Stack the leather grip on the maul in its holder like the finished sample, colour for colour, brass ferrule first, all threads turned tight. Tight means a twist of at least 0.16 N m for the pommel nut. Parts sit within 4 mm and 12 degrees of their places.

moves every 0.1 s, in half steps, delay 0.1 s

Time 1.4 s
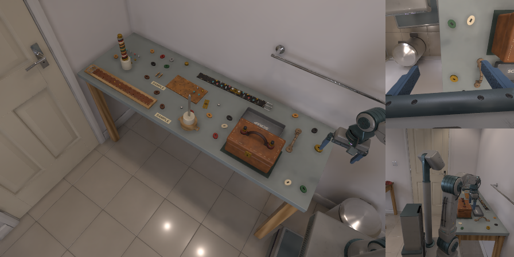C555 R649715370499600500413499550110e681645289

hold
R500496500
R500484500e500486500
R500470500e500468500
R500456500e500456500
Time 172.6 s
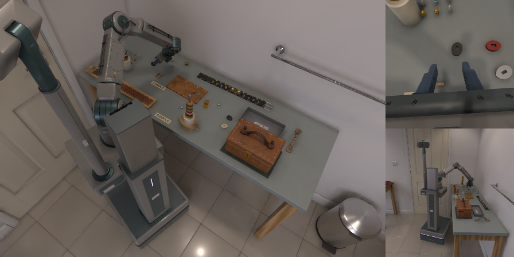C555 R452763559451579537560500580044e422663498

R482518537501504498500
R493508517
R498502506
hold
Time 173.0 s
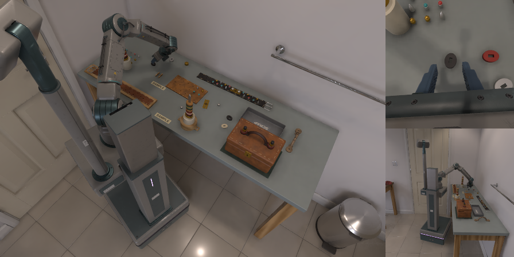C555 R449766565452579538562500578044e420668500

hold
R489516509
R476534520
R470546525
R473544522e488536515
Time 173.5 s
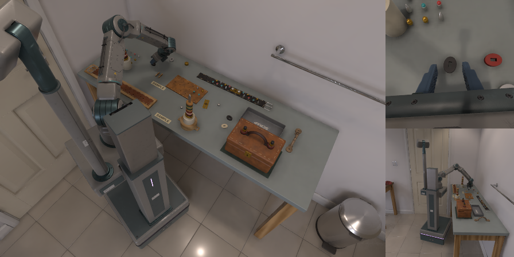C555 R446771568452579538562500578044e419670501

R484534514
R490526508
R497514503
hold
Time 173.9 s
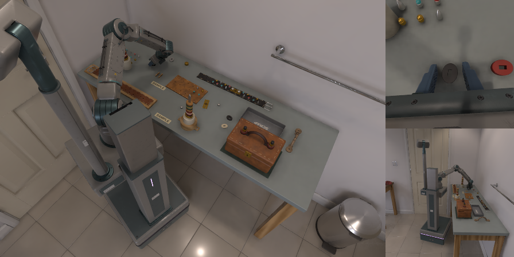C555 R443777571452579538562500578044e418676504

R499504502500500500478
hold
hold
hold
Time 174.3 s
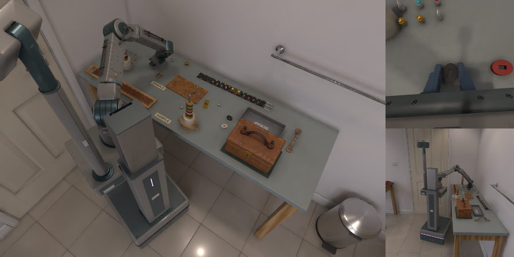C555 R443777571452579538562500578027e418676504

hold
R500504500500500500492
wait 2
R505480497500500500490
R511456489
R521438468
R528438443500496500500
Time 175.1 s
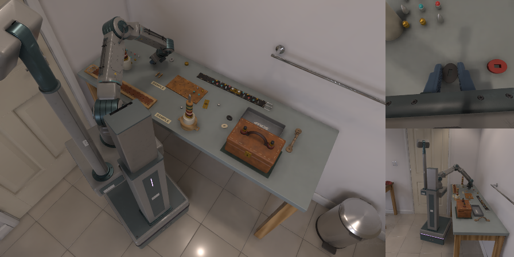C555 R444772569452579538562500578027e418673502

R535446425500494500500e507446473
R541452412500492500500e512450472
R540456405498492501500e516452471
R543456404498492501500e521452468
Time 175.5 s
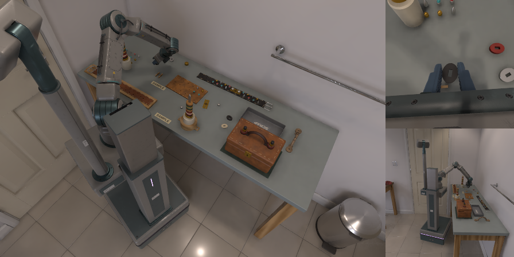C555 R452761554451579537559499581027e420662497

R543456402498492501500e523454467
R543456402500492500500e523456467
R541456403500492500500e523460467
R541456403499492502500
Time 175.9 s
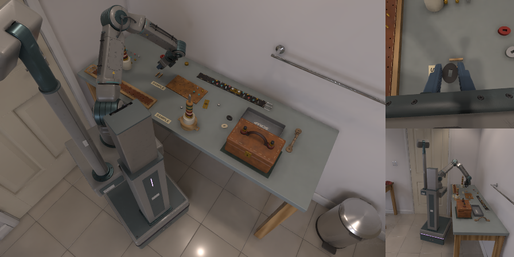C555 R460752534449579534555499584027e424652490

R543456404498492501500
R543456404498492501500
R542456406498492499500
R542456406500492500500e525472468
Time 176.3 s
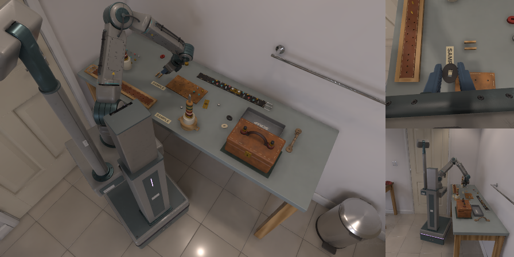C555 R469743514447579531550500586027e430644482

R543456404500492500500
R541456403499492502500
R542456406499492502500
R542456406498492499500
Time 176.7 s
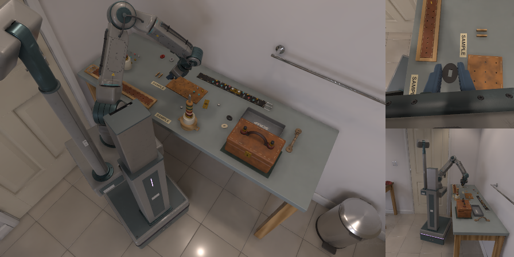C555 R477734494445579529546499589027e436638475

R542456406498492499500
R542456406500492500500e531488471
R542456406499492502500
R542458408499492502500
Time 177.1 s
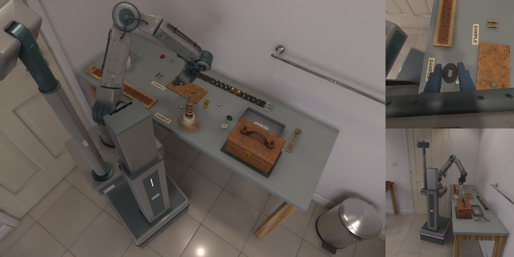C555 R486725474444579526541499591027e442634467

R539460411500492500500
R534464420500494500500
R524472442498496499500
R516482463498496499500
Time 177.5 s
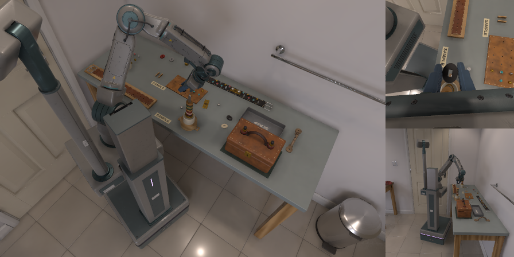C555 R494717457443579523537499593027e448632461

R509492484
hold
R500500500
hold
R502500499
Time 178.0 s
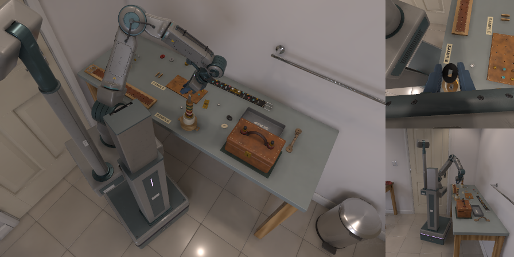C555 R495715454443579522535500594027e450632459

R512504495
R523506492
R525506490
R523506492
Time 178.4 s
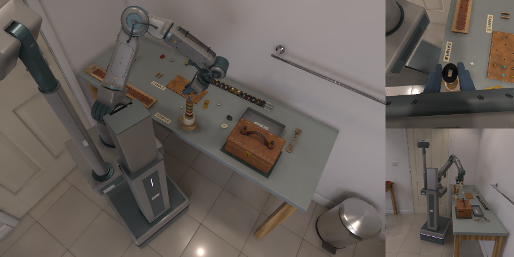C555 R498716452443579522535500594027e453633460

R514504495500498500500
R509504498
R504506499
R501508498
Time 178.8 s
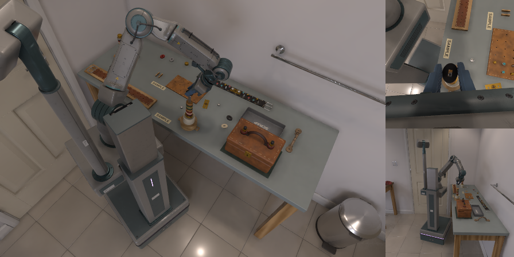C555 R501717451442579521534500594027e456635460

R500510500
R500510500e506510510
R500508500
hold
